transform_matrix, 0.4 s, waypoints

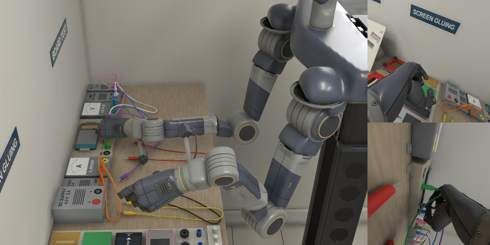R 637 -237 52, 25 -86 -44, 97 22 11, 0, tips 17 37 106, 19 56 108, 7 45 63, -10 43 56, -22 42 51. L 514 296 243, 50 -63 -59, -78 -62 0, 14, tips 17 -27 106, 17 -68 108, 6 -44 74, -10 -40 66, -21 -39 60. Base. Camera 430 1170 999, -3 -83 -55, -100 3 1
right matrix: -0.005 0.969 0.247 0.637 0.451 0.223 -0.864 -0.237 -0.892 0.107 -0.438 0.052; gripper: 0.000; thumb: 0.017 0.037 0.106; index: 0.019 0.056 0.108; middle: 0.007 0.045 0.063; ring: -0.010 0.043 0.056; little: -0.022 0.042 0.051
left matrix: 0.368 -0.785 0.499 0.514 -0.463 -0.620 -0.634 0.296 0.806 0.002 -0.591 0.243; gripper: 0.014; thumb: 0.017 -0.027 0.106; index: 0.017 -0.068 0.108; middle: 0.006 -0.044 0.074; ring: -0.010 -0.040 0.066; little: -0.021 -0.039 0.060
base: 0.000 0.000 0.000

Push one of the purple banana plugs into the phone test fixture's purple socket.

right matrix: -0.009 0.969 0.246 0.635 0.446 0.224 -0.866 -0.235 -0.895 0.101 -0.435 0.034; thumb: 0.021 0.059 0.091; index: 0.024 0.034 0.090; middle: 0.007 0.044 0.064
left matrix: 0.368 -0.785 0.498 0.514 -0.463 -0.620 -0.634 0.296 0.806 0.003 -0.591 0.243; gripper: 0.015; thumb: 0.016 -0.027 0.107; index: 0.018 -0.068 0.108
